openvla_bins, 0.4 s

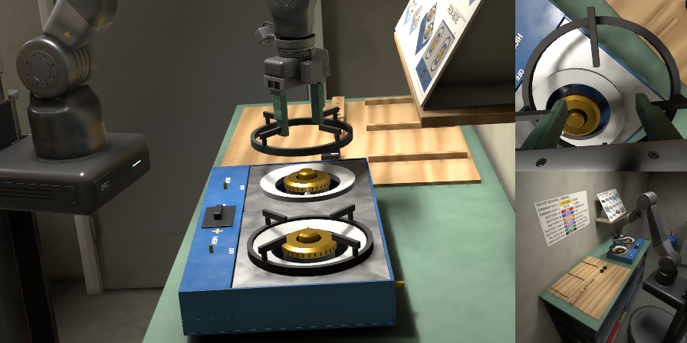R 74 -85 1485, 8 94 35, 74 -29 61, 74. Base. Camera 1416, -8 -94 -34

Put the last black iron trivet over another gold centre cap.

132 166 92 127 126 128 254 128 128 128
